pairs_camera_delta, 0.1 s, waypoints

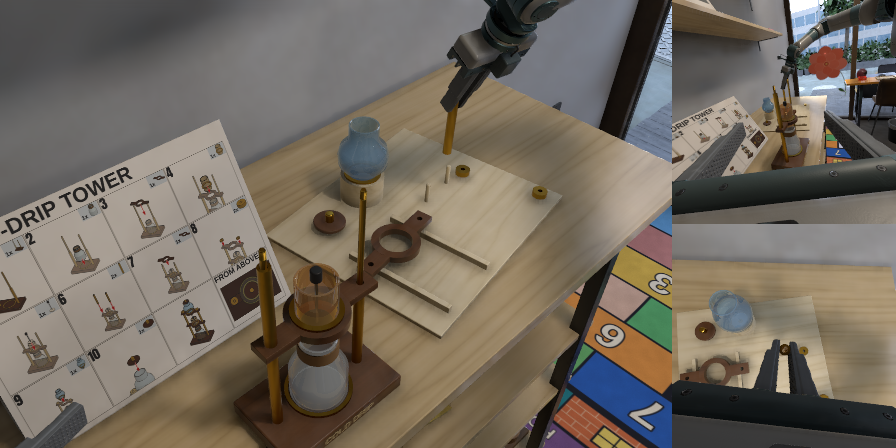R 199 -208 1142, -26 42 87, 83 -37 43, 14. L -158 186 539, 46 -51 73, 89 31 -34, 128. Camera 1611, 1 -75 -67

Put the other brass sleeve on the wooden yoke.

R: position x=-33 y=+16 z=-88 rotation rx=-0.1 ry=-2.9 rz=-3.1 grip=-14 | L: position x=-1 y=+0 z=+0 rotation rx=-0.6 ry=-0.1 rz=+0.3
